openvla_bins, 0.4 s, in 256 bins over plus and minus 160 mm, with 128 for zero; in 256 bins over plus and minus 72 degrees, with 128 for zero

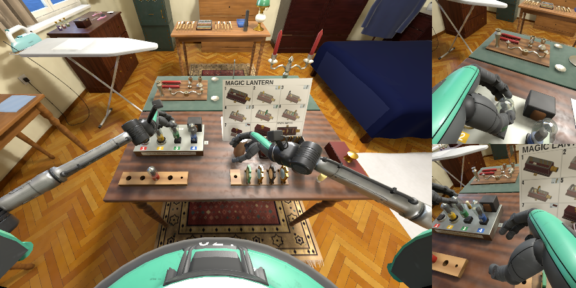R 65 25 537, -74 41 53, 2 -77 63, 52, tips 15 13 124, 24 80 125, 6 80 125, -10 40 66, -21 39 60. L -189 -93 672, 52 11 84, 60 66 -46, 20, tips 15 -30 124, 23 -63 126, 7 -66 125, -10 -42 56, -22 -42 51. Base. Head 0 50. Camera 641, 0 -62 -78

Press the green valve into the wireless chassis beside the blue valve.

128 128 128 128 128 128 139 128 128 128 128 128 128 128 128 128 128 128 128 128 128 128 128 130 130 127 128 128 15 128 128 128 128 128 128 128 128 128 128 128 128 128 128 128 128 128 128 128 128
